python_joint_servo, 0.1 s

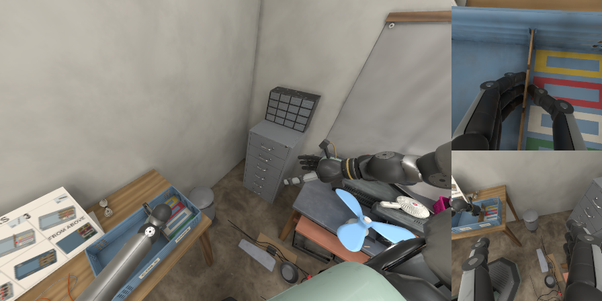R joints -4 147 -63 139 41 12 -173, 401 -395 406, 68 38 -63, 43 -90 -8, 126, tips 0 -75 145, 23 74 147, 0 74 147, -23 74 147. L joints 22 20 -49 84 8 -84 159, 583 192 41, 36 35 -86, 55 -83 -10, 1, tips 0 10 144, 23 -9 146, 0 -9 146, -23 -9 146. Torso joints 878. Base. Camera 135 -30 815, 72 -25 -64, -33 -94 0
right.servo_j([-0.064, 2.558, -1.098, 2.430, 0.714, 0.208, -3.012])
right.gripper.move(0.126)
right.move_thumb(0.000, -0.075, 0.145)
right.move_index(0.023, 0.074, 0.147)
right.move_middle(0.000, 0.074, 0.147)
right.move_ring(-0.023, 0.074, 0.147)
left.servo_j([0.388, 0.349, -0.850, 1.472, 0.132, -1.468, 2.777])
left.gripper.move(0.001)
left.move_thumb(0.000, 0.010, 0.144)
left.move_index(0.023, -0.009, 0.146)
left.move_middle(0.000, -0.009, 0.146)
left.move_ring(-0.023, -0.009, 0.146)
torso.move(0.878)
base.move(0.000, 0.000, 0.000)

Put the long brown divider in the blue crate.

right.servo_j([-0.063, 2.556, -1.101, 2.429, 0.715, 0.210, -3.014])
left.servo_j([0.387, 0.350, -0.851, 1.475, 0.133, -1.469, 2.778])
left.gripper.move(0.012)
left.move_thumb(0.000, 0.017, 0.144)
left.move_index(0.023, -0.016, 0.146)
left.move_middle(0.000, -0.016, 0.146)
left.move_ring(-0.023, -0.016, 0.146)
